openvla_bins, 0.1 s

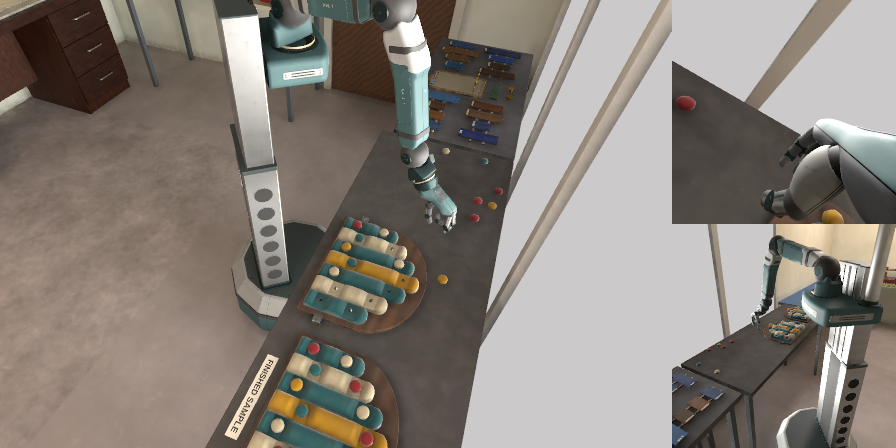R 294 2 1231, -3 67 74, 73 52 -44, 22, tips 15 21 124, 15 73 126, 6 43 74. Base. Camera 997, 2 -67 -74

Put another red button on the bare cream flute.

144 117 139 129 122 121 59 128 128 128 128 128 128 128 128 128 128 128 128
